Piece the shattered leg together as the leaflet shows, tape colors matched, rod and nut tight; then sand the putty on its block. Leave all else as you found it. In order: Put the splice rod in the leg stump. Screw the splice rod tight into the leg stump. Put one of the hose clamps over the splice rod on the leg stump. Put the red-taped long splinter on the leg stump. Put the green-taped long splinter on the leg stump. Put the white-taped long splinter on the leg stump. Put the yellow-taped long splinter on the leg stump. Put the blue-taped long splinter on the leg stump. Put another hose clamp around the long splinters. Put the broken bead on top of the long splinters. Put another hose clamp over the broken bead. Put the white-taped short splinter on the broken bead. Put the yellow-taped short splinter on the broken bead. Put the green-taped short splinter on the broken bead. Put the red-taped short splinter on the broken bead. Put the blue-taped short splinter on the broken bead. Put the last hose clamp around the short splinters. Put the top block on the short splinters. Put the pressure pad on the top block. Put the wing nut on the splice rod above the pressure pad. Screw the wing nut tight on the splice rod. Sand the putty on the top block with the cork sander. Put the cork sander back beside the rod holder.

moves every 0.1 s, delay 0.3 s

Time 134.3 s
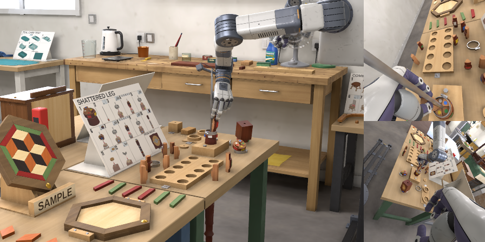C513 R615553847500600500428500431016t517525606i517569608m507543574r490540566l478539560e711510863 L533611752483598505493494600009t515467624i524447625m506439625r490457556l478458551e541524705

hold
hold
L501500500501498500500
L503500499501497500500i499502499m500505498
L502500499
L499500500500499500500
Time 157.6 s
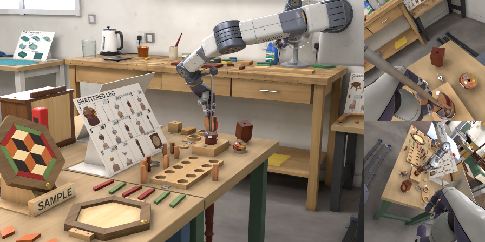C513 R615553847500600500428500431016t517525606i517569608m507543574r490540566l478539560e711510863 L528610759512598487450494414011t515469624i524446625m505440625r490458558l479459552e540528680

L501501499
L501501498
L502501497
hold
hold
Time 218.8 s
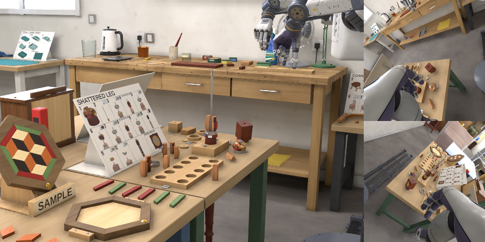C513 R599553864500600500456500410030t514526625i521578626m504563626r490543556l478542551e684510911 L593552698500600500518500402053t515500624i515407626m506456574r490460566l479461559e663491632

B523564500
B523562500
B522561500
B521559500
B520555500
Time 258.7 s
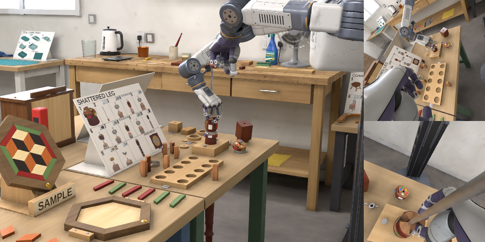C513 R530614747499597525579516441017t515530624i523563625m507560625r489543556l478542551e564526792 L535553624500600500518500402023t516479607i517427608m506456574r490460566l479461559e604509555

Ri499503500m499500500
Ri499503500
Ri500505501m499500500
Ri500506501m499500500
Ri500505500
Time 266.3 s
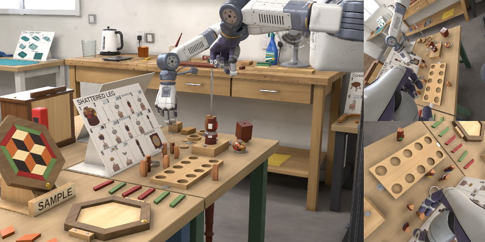C513 R492610729516588546474548416032t515522624i524569625m506569625r490540566l478539560e553524764 L535553624500600500518500402023t516479607i517427608m506456574r490460566l479461559e604510555

R492508478498525509500t499497501l500500501
R491506478496524510500e500503494
R492505477495524510500e500504495
R494506476493523510500e501507498
R495507477492522510500e501507498
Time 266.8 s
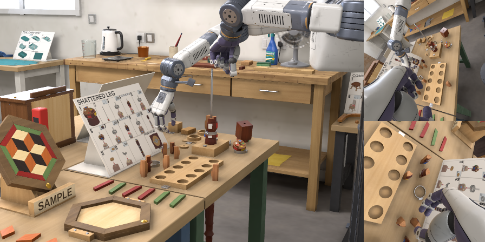C513 R488615719522590537433542438029t515525624i524569625m506569625r490540566l479539560e553524758 L535553624500600500518500402023t516479607i517427608m506456574r490460566l479461559e604510555

R497508480490522509500e502510502
R499508480489521509500e502507502
R502508481488520508500e503506505
R504508481486519508500e502505505
R504506482485518507500
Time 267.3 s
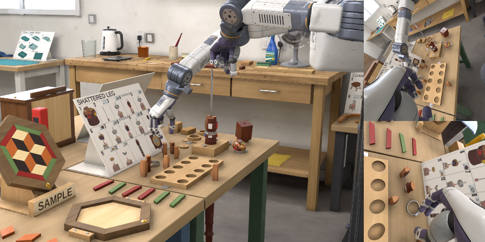C513 R485618706517597516408522466030t515525625i524569625m506569625r490540566l479539560e553528757 L535553624500600500518500402023t516479607i517427608m506456574r490460566l479461559e604510555

R505504483485516506500
R505502485486514505500
R504501487488511505500
R503499490490508504500
R503500492493506502500
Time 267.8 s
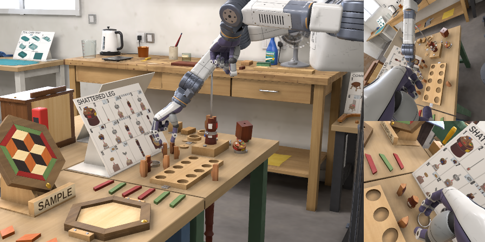C513 R486622696505599488400505493030t515525625i524569625m506569625r490540566l479539560e554531759 L535553624500600500518500402023t516479607i517427608m506456574r490460566l479461559e604510555

R501502496495504501500
R501506498
R500510500
R500511500
R500510500e500504494
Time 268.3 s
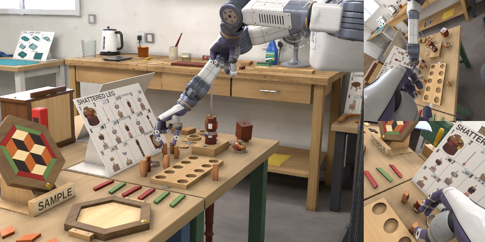C513 R488622691498597474400500505030t515525625i524569625m506569625r490540566l479539560e556536762 L535553624500600500518500402023t516479607i517427608m506456574r490460566l479461559e604510555

R500507500
R500504500
R500502500
hold
hold
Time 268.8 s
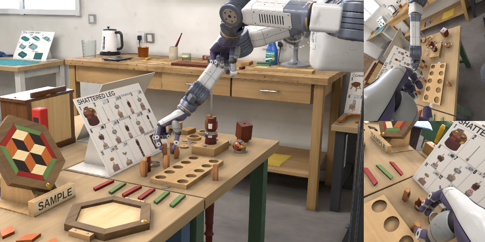C513 R488627691498597474400500505030t515525625i524569625m506569625r490540566l479539560e557539760 L535553624500600500518500402023t516479607i517427608m506456574r490460566l479461559e604510555

R500505500t500502500
R500510501t500506499i500499500m500498500r500500499
R500512501t500502500i500498500r500501500
R500510500t500506499m500497499r500500499l500500499
R500508500t500499500m500499500r500500501l501500500
R500507500t500498500
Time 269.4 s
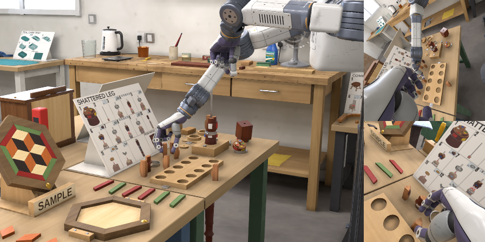C513 R487629691498597474400500505026t515528624i524569625m506568625r490540566l479539560e557541759 L535553624500600500518500402023t516479607i517427608m506456574r490460566l479461559e604510555

R500507501l500500501
R500506500
R500504500
hold
hold
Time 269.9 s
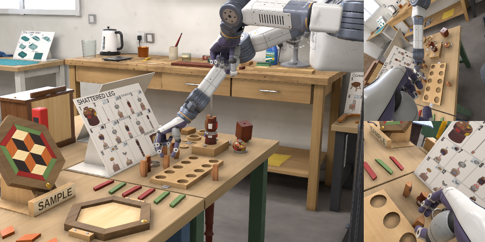C513 R487634691498597474400500505025t515527624i524567625m506567625r490540567l479539560e559544757 L535553624500600500518500402023t516479607i517427608m506456574r490460566l479461559e604510555

hold
Rt500504500i500496500m500495500
hold
Rt500504500i500496500m500495500
Rt500504500i500496500m500495500
Ri500496500m500495500
Rt500503500i500496500m500495500
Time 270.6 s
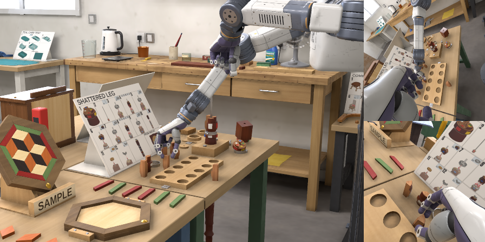C513 R488634691498597474400500505019t515529624i524564625m506563625r490540567l478539560e559545757 L535553624500600500518500402023t516479607i517427608m506456574r490460566l479461559e604510555

Rt500504500i500496500m500495500
Rt500499500i500496500m500499500
Rt500502499i499500500m500498499r500500499
Rt500507498i499499499m500497498r500500498l501500499
Rt501511497i499498499m499495498r500500497l501500497
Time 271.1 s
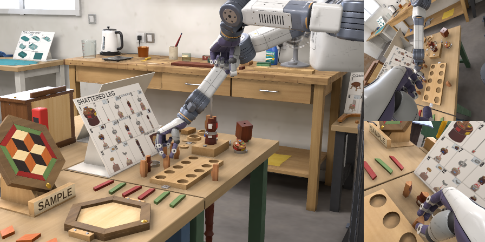C513 R487634691498597474400499505010t515533625i524559625m507558626r490540567l478539560e559545757 L535553624500600500518500402023t516479607i517427608m506456574r490460566l479461559e604510555

Rt501509498i500497499r500500497
Ri500496499r500500497l501500497
Rt500507498m500495498r500500497l501500497
Rr500500497
Rr500500497l500500498
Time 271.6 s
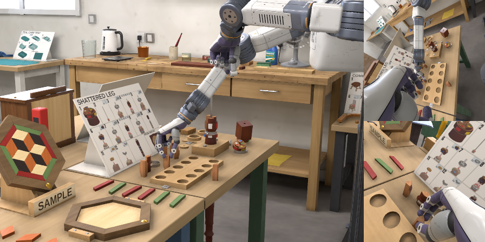C513 R487634691498597474400499505009t515534624i524559625m506557625r490540563l479539557e559545757 L535553624500600500518500402023t516479607i517427608m506456574r490460566l479461559e604510555

Rr500500497l500500498
R500499500
R500495500r500501498l500501498
R500491500
R500490500
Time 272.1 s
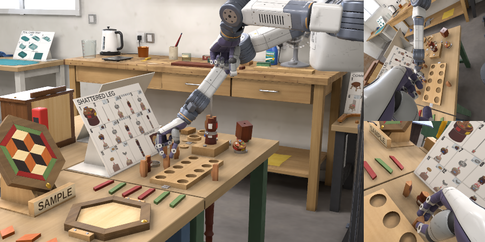C513 R487634691498597474400499505008t515534624i524558625m506557625r490540559l479539553e559545757 L535553624500600500518500402023t516479607i517427608m506456574r490460566l479461559e604510555

R500492500r499501499l500501499
R500495500
hold
Rr500502499l500501499
hold
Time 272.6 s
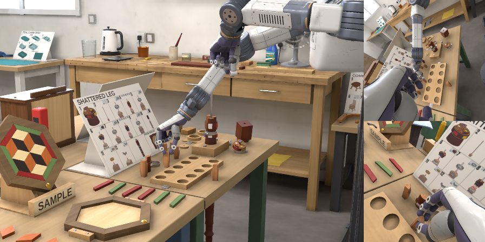C513 R487630691498597474400499505008t515534624i524558625m506557625r490541557l478541552e558543759 L535553624500600500518500402023t516479607i517427608m506456574r490460566l479461559e604510555

hold
R502492501500503500500e497493502
R505485504500507500500e497488509
R515480513500511499500
R528481523500514499500
R535481530500515500500
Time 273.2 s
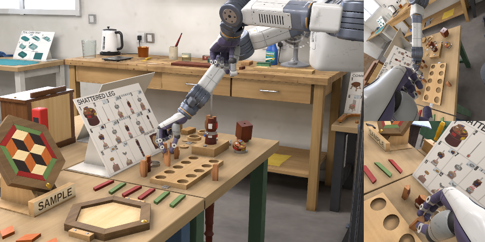C513 R488628692497597474400499508008t515535624i524558625m506556625r490543556l478542551e558541760 L535553624500600500518500402023t516479607i517427608m506456574r490460566l479461559e604510555

R539484532500516500500e508493538
R540485533500516499500i498496498m500497499e509493534
R540485533500516499500e511494533
R539484532500516499500e512496530
R540485533500517499500e513497528
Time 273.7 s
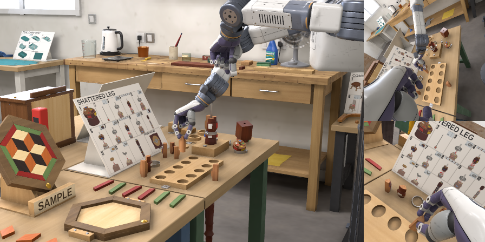C513 R504619705491596475406500533008t515535624i524558625m506556625r490543556l478542551e559537776 L535553624500600500518500402023t516479607i517427608m506456574r490460566l479461559e604510555

R540485533500517499500e514499526
R540486533500517499500e514498525
R541486533500516499500
R540485533501516499500
R539485533501517499500
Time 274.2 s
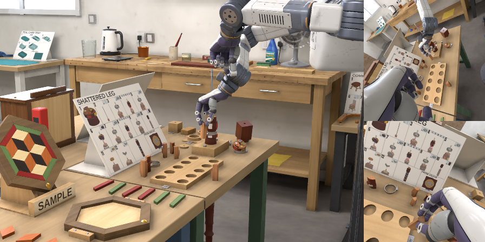C513 R524610722484596478419500559008t515535624i523558625m506556625r490543556l478542551e566534792 L535553624500600500518500402023t516479607i517427608m506456574r490460566l479461559e604509555

R538486535500517499500e518498522
R530491540500518499500e520496524
R519495545500519499500e524496526
R504502544500518498500e523497523
R493506540500515499500e519496518
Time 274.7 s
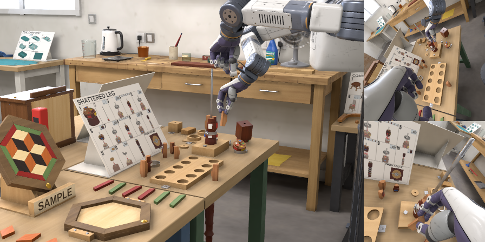C513 R543602739479596483440501580008t515535624i523558625m506556625r490543556l478542551e575534804 L535553624500600500518500402023t516479607i517427608m506456574r490460566l479461559e604510555

R488507532500512500500e514496513
R488507526500509500500e510497508
R488508515500507499500
R488508506501504499500t499507498
R487507497500502500500
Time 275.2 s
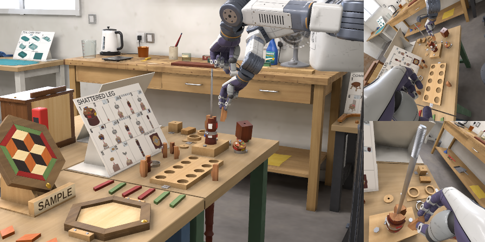C513 R543604759476596489464502593008t515535624i523558625m506556625r490543556l478542551e585532815 L535553624500600500518500402023t516479607i517427608m506456574r490460566l479461559e604510555

R488507492
R491506491
R494504494
R497502497
hold
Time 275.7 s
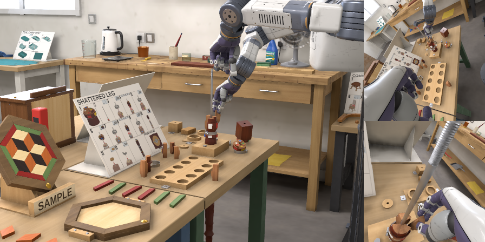C513 R537608760476597490469502595008t514535624i523558625m506556625r490543556l478542551e584533814 L535553624500600500518500402023t516479607i517427608m506456574r490460566l479461559e604510555

R500500500
hold
hold
R498500498502500498500
R496500496504499495500
R495500495504499493500
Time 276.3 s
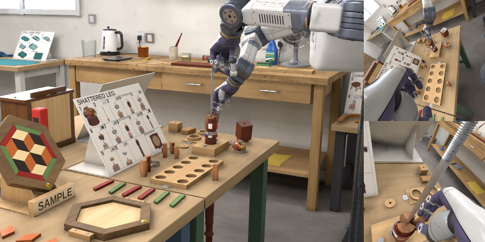C513 R536608759476597490469502595008t514535624i523558625m506556625r490543556l478542551e583535812 L535553624500600500518500402023t516479607i517427608m506456574r490460566l479461559e604510555

R495500496504499493500
R496500496503499495500
hold
R499500498501500499500
R499500499
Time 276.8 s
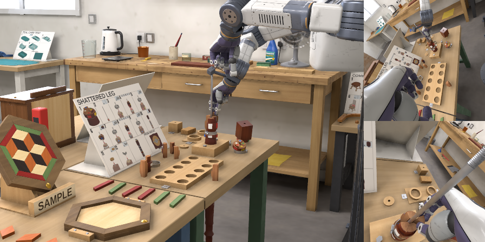C513 R534609758485599496468499595008t514535624i523558625m506556625r490543556l478542551e579535808 L535553624500600500518500402023t516479607i517427608m506456574r490460566l479461559e604510555

R498500499
R499501500
hold
R500501500
hold
